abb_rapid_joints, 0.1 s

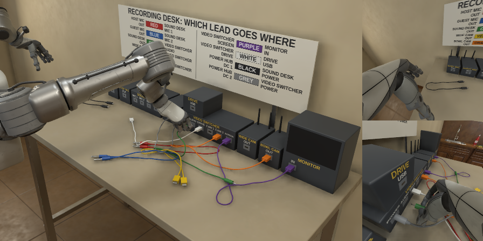R joints 97 38 -111 75 -106 75 -20, 736 -197 900, 41 9 -91, 4 -100 -8, 0, tips 18 40 122, 19 62 123, 7 48 68, -12 47 60. L joints 65 118 -64 123 -100 47 -96, 501 438 1093, 27 -32 -91, -77 -64 0, 104, tips 9 10 133, 25 -112 135, 6 -113 135, -11 -113 131. Torso joints 700. Base. Camera -237 -1087 1609, 65 61 -45, 68 -73 0
T_ROB_R: MoveAbsJ [97.2,37.9,-111.2,75.5,-105.9,75.5,-20.2], vmax, fine, tool0;
T_ROB_R: g_MoveTo 0.0;
T_ROB_R: Set_thumb [18.1,40.4,121.5];
T_ROB_R: Set_index [18.9,61.8,122.9];
T_ROB_R: Set_middle [7.1,48.4,67.8];
T_ROB_R: Set_ring [-11.6,47.0,59.6];
T_ROB_L: MoveAbsJ [65.4,117.6,-64.4,122.9,-100.4,47.2,-95.6], vmax, fine, tool0;
T_ROB_L: g_MoveTo 103.7;
T_ROB_L: Set_thumb [8.8,9.9,133.1];
T_ROB_L: Set_index [24.9,-112.5,134.8];
T_ROB_L: Set_middle [6.5,-112.6,135.3];
T_ROB_L: Set_ring [-11.4,-113.2,131.3];
Set_torso [699.6];
Set_base [0.0,0.0,0.0];

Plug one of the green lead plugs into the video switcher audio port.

T_ROB_R: MoveAbsJ [96.6,37.5,-111.1,74.0,-106.1,74.9,-20.7], vmax, fine, tool0;
T_ROB_R: g_MoveTo 0.4;
T_ROB_R: Set_thumb [19.1,53.4,116.5];
T_ROB_R: Set_index [21.0,48.8,116.9];
T_ROB_R: Set_middle [7.1,48.5,67.8];
T_ROB_R: Set_ring [-11.6,47.1,59.6];
